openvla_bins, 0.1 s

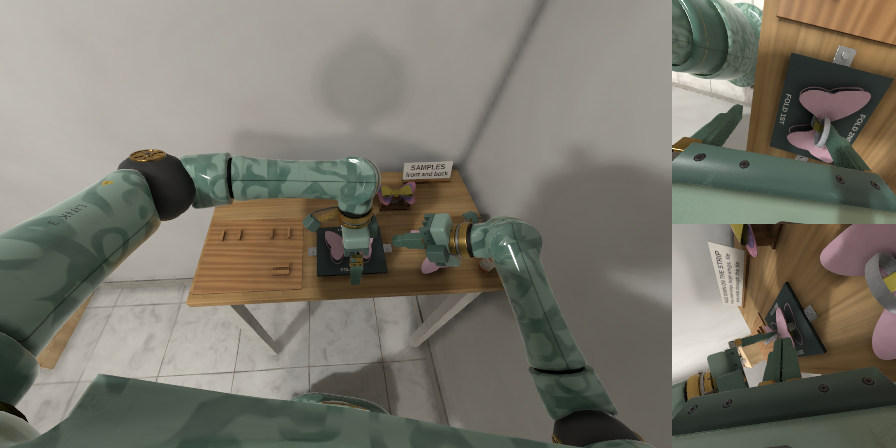R 143 38 579, -74 5 67, 51 70 50, 0. L 37 75 577, 2 71 70, -6 -70 71, 110. Base. Head 7 53. Camera 559, 0 -60 -80

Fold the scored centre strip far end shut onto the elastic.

128 128 128 128 128 128 12 128 128 128 131 128 128 255 128 128 128 128 128
